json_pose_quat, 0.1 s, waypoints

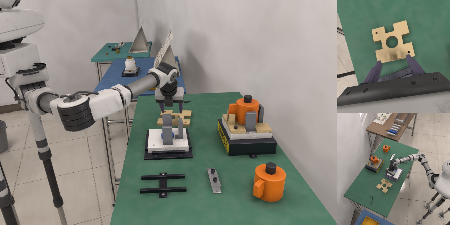R 746 160 84, 2 50 -86, 100 -4 0, 67. Base. Camera 865 -930 559, -11 91 -41, 99 10 -4
{"arm": {"position": [0.746, 0.160, 0.084], "rotation": [0.181, -0.697, -0.668, -0.187], "gripper": 0.067}, "base": [0.000, 0.000, 0.000]}

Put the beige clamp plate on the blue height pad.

{"arm": {"position": [0.745, 0.170, 0.064], "rotation": [0.181, -0.699, -0.665, -0.188]}}
